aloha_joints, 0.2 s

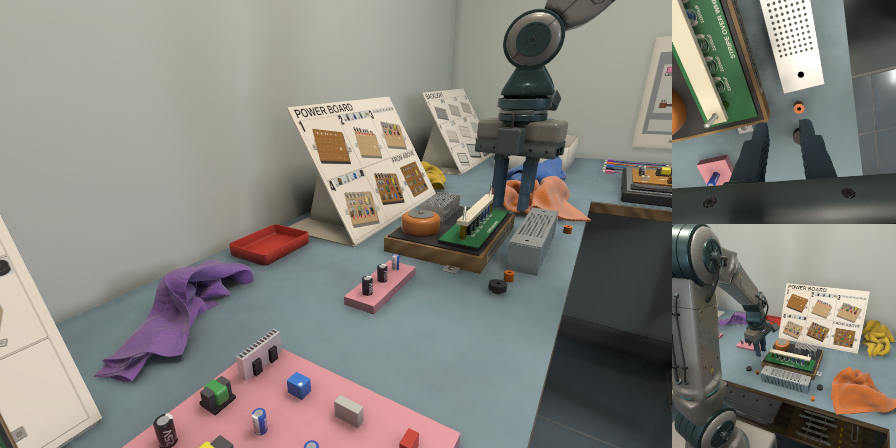R joints 13 8 21 127 -4 45 -70, 422 45 925, 1 0 -100, -99 15 -1, 26. Torso joints 442. Base. Camera 309 660 1105, 56 -76 -35, -81 -58 -4
[0.226, 0.138, 0.374, 2.212, -0.071, 0.794, -1.225, 0.24, 0.442, 0.000, 0.000, 0.000]

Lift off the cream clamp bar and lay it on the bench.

[0.302, 0.188, 0.339, 2.110, -0.077, 0.855, -1.414, 0.24, 0.442, 0.000, 0.000, 0.000]
